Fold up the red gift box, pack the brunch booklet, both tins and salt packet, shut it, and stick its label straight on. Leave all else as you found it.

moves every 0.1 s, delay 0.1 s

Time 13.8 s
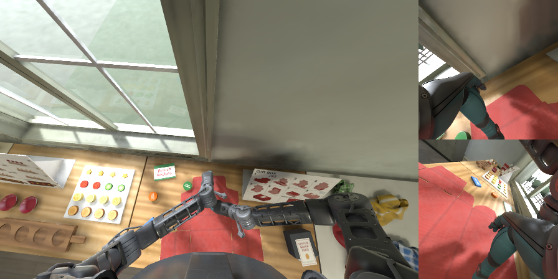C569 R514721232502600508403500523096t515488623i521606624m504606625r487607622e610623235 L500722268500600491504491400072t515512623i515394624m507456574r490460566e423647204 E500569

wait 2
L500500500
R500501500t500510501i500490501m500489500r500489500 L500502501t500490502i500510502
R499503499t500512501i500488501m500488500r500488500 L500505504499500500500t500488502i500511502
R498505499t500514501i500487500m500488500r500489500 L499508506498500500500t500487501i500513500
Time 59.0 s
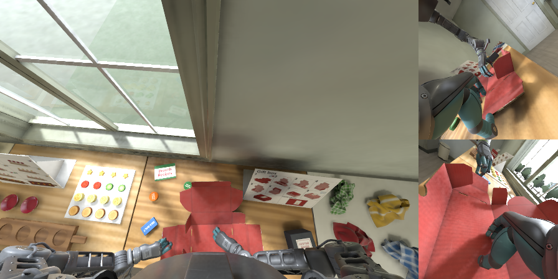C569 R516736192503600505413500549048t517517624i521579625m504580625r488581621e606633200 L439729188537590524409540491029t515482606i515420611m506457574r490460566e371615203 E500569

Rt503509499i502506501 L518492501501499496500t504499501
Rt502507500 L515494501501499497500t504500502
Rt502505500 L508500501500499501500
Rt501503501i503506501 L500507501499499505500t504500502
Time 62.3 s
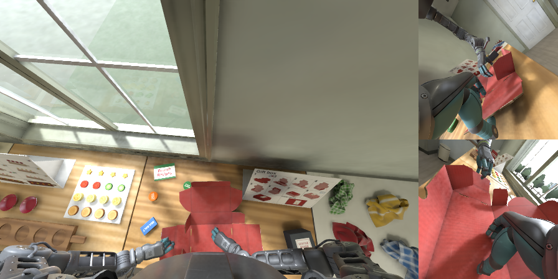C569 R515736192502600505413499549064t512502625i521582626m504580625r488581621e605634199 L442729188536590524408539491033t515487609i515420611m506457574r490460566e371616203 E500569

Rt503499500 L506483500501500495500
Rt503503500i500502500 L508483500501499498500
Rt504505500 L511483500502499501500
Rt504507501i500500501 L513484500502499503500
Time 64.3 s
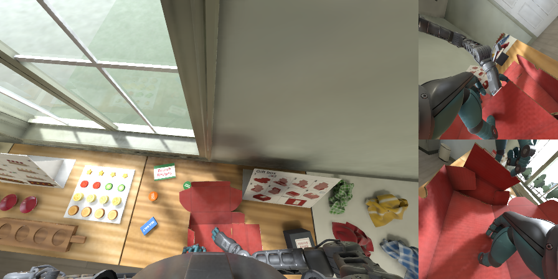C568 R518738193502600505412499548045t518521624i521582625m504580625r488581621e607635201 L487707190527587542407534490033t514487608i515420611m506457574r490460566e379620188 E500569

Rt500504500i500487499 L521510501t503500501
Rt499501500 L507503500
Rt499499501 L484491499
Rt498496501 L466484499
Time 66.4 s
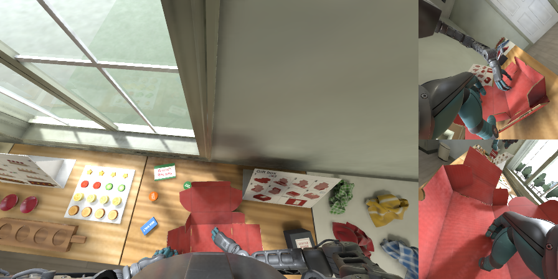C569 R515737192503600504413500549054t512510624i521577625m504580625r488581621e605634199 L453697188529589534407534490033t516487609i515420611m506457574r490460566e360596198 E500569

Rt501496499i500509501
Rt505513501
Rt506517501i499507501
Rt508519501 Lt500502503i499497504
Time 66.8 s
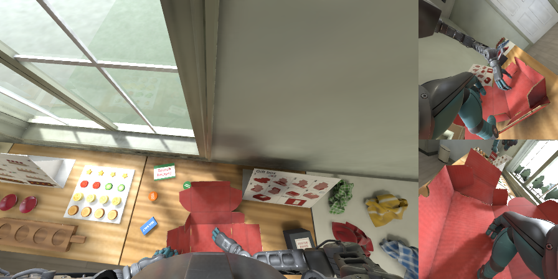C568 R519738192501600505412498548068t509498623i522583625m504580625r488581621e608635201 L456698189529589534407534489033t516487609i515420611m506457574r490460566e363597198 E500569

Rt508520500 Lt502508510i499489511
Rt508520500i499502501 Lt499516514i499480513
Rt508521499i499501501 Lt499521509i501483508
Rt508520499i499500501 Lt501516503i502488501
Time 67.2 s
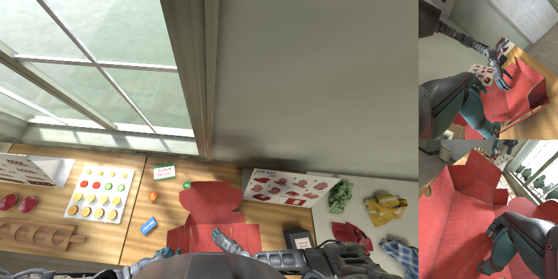C568 R519738192501600505412499547060t512507624i522584625m504580625r488581621e608635201 L456698189529589534407534489055t516499622i514402624m506457574r490460566e363597198 E500569

Rt508519499 Lt501508500
Ri499499501 Lt499503500
Rt506514500 Li500499500
Ri498498501 Lt499501500
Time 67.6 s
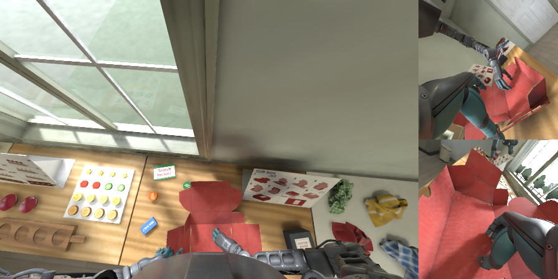C568 R519738192501600505412499547050t516517624i521583626m504580625r488581621e608635201 L456698189529589534407534489071t515512623i516394624m506457574r490460566e363597198 E500569

Rt505509500
Rt504508500i499498500 L503500501500500501500t500495501i499506502
Rt504507500i499497500 L524500502497497504500t500487502i499512502
Rt504506500 L546500503495494508500t500487501i500512501
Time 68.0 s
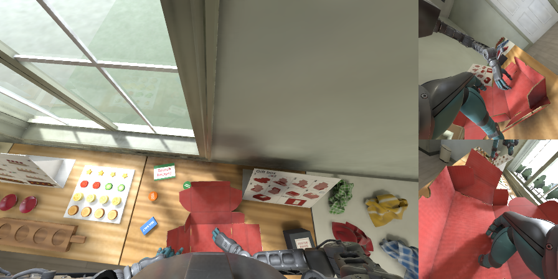C568 R518738192502600505412499547049t516518624i521582626m504580625r488581621e608635201 L457699189527590534406533489068t515510623i515398625m506457574r490460566e363597198 E500569

Rt504506500i499497500 L556512500493493510500t500495501i500502500e524538469
Rt504505500 L554528496492493511500t500488502i500509502m500500498r500500498
Ri499497499 L546542493492492511500t500499499i500502500m501500500r500500501
Rt503505500 L537552493493492511500t500500501i501509500m500500499r500500499
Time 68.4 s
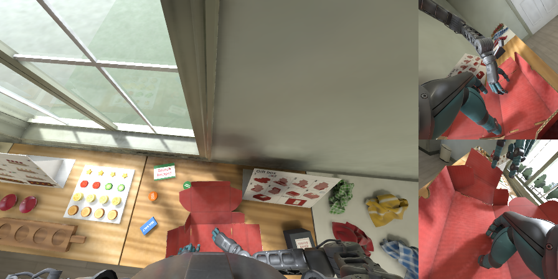C568 R518737192502600504412500547049t516517624i521581626m504580625r488581621e608635201 L480707188511596526405518475047t515495627i515409627m506457573r490460565e373612187 E500569

Rt503504500 L526555494493493510500t501487501i502520499m500500497r500500498
Rt503503500 L517552496493493509500t500503498i500497499m500500501r500500501
Ri499496500 L508543499496496506500t500508497m500500502
Rt503503500 L503533499498498503500t499511497r500500502e521514502
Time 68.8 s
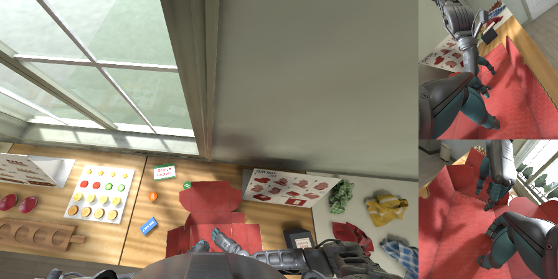C568 R518737192503600504412500548050t516516624i521581625m504580625r488581621e607635201 L490730185495598517407501464041t515493626i516416626m506457573r490460565e393630180 E500569

Rt503502501i499496501 L496525502t500502499
R506512505 L492520504
R509500505t502502501e505498503 L491513503
R512485504e514492503
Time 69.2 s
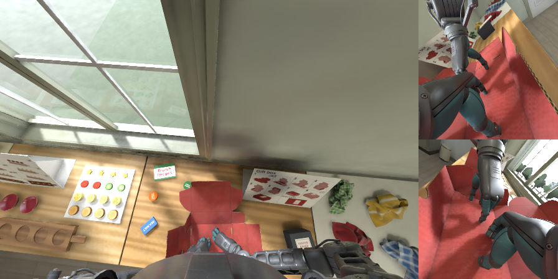C568 R518738192503600505412500548049t517516625i521580626m504580625r488581621e607635201 L490738185495599515407501464052t514499624i514408625m506456574r490460566e399634181 E500569

R511469498503505502500t499498500i500498500e519486495
R511461489505510504500t498497500i501502500e520482486 Li502501501
R516460479508518507500t498496499e517482475
R519459470510526511500e511484467 Li503501501
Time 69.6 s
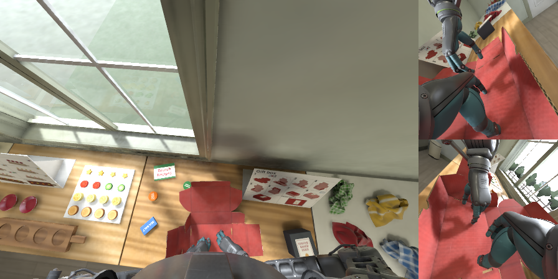C568 R524724190500599510418494557049t516515625i521579626m504580625r488581621e615629199 L490737185495599515407501463051t514498624i514407625m506456574r490460566e398634180 E500569

R524462462512530513500t499499500e503488463 Lt501500501
R527468458513530514500e493494462
R529477454513530514500e483500461 Li503502501
R528484454512529513500
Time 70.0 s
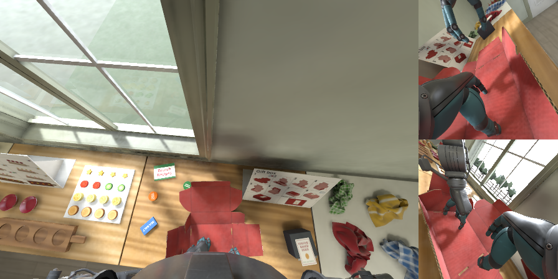C568 R534709174490595529452470582052t515513625i521580626m504580625r488581621e617624185 L490737185494599515407500463051t515498625i514407625m506456574r490460566e398634180 E500569

R517490469508519508500
R506496489 Lt501502500
Lt501497500i502506501m500500499r500500499
Lt500492501i501510501m500500497r500500497
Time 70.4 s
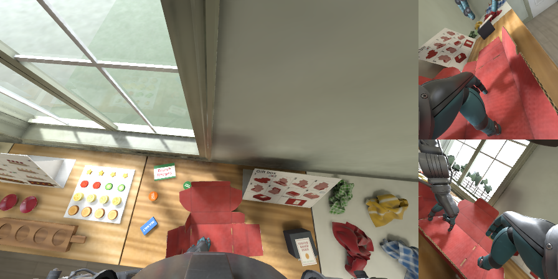C568 R540706164488591541474458587051t515514625i521580626m504580625r488581621e610625173 L490737185495599515407501463051t515498625i515408625m506456574r490460566e398634180 E500569

R500501500500500500500 Lt500490501i501511501
L493511504t501491501m500500497r500500497
L494510504t501491500m500500497r500500497
Lt501489500i502513501m500500497r500500497
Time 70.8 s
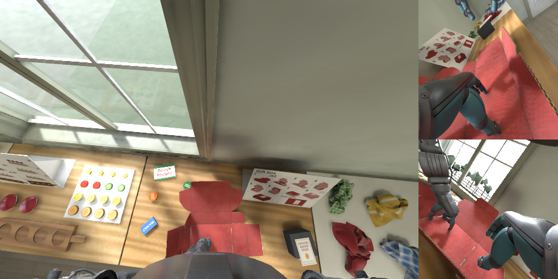C568 R541706164488591540474458587051t515514625i521580626m504580625r488581621e610625173 L490737185494599515407500463051t514498625i514408625m506456571r490460563e398634180 E500569

L494509504t501488500i502514501m500500497r500500497
Lt501490501i502512501m500500497r500499497
Lt501492501i502510501m500500497
Ri500501500 Lt501495500i502507500m500500497r500499498
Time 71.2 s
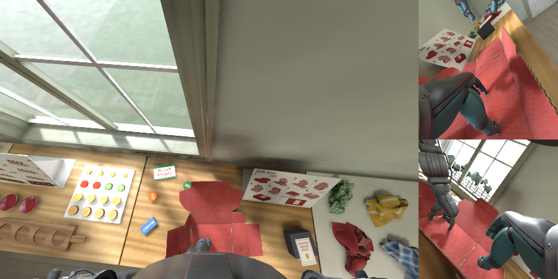C568 R541706164488591540474458587051t515514625i521580626m504580625r488581621e610625173 L490737185495599515407501464049t514497625i514409625m506456567r490459559e398634180 E500569

Rt500497500i500504500m500497499r500499500 Lm500499498r500499499
Rt500490501i498512501m500481490r500489498
Rt500482500i496519500m501467470r501467480 Lt501494500i501507501
Rt500479498i495519498m502470461r502463460
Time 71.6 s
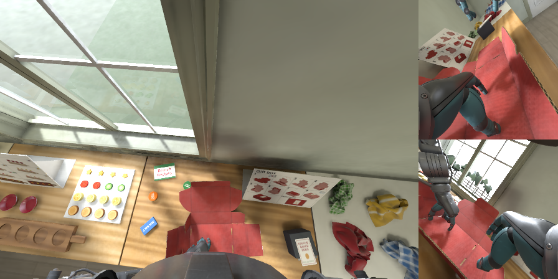C568 R541706164488591540474458587056t515507625i520589627m504567618r488573620e610625173 L490737185494599515407500463050t515497624i514408625m506455564r490458557e398634180 E500569

Rt500484498i496512497m502485464r502475451
Rm501495483
Rm500498493
Rt500499500m500500496r500500496
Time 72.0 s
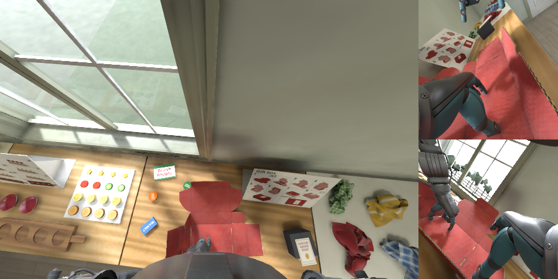C568 R541706164488591540474458587070t515488623i515604624m506543578r490540568e610625173 L490737185495599515407501464050t514497624i514408625m506455564r490458557e398634180 E500569

hold
Lt501495501i502506501m500500501
Lt501497501i501505501m500500502r500500501
Lt501498501i501504501m500501503r500501502
Lt501499500i501503500m500501503r500501503
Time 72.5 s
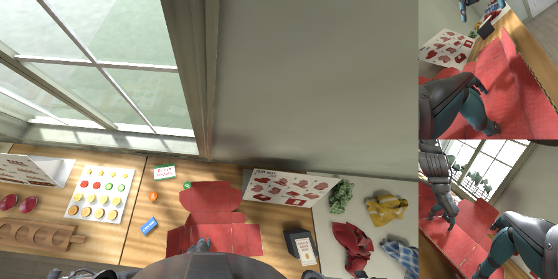C568 R541706164488591540474458587071t515488623i515604624m506544575r490540566e610625173 L490737185495599515407500464050t514497624i514408625m506456566r490458558e398634180 E500569

Li501502500m500501503r500501503
Lt501500500m500500503r500500503
Lm500500503r500500503
Li501501501
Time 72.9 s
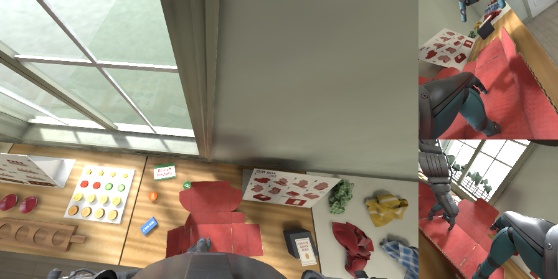C568 R541706164488591540474458587071t515488623i515604624m506544575r490540566e610625173 L490737185494599515407500464050t514497624i514408625m506457570r490459562e398634180 E500569

Lm500500502r500501502
hold
Lt501501500
Lm500500501r500500501
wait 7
Lm500500501
R502502500t500508501i500496501
R513515501t500515501i500488501
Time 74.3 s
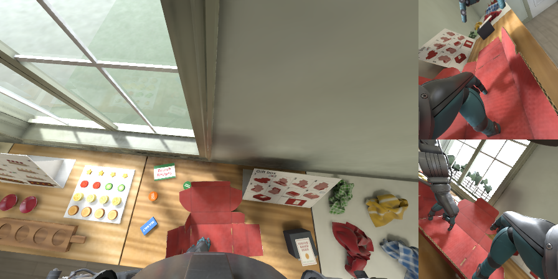C568 R541706164488591540474458587071t515488623i515604624m506544575r490540566e610625173 L490737185495599515407501464050t514497624i514408625m506457573r490460565e398634180 E500569

R525530502i500488501
R522538503t500507501i500495501m500500499r500500499
R511538503t500502500i500501499r500501500
R502529509t500509500i500494500
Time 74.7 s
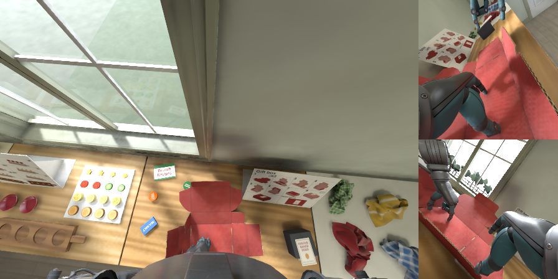C568 R548717164488591541474458587051t515502624i515592626m506544574r490540566e608627174 L490737185495599516407501464050t514497624i514409625m506457573r490460565e398633180 E500569

R499517516t500520499i501481499m500500497r500501498
R497504523t500498500i500500499m500500501r500499500
R494494527t500491500m500500501r500499501
R490489526t500487500
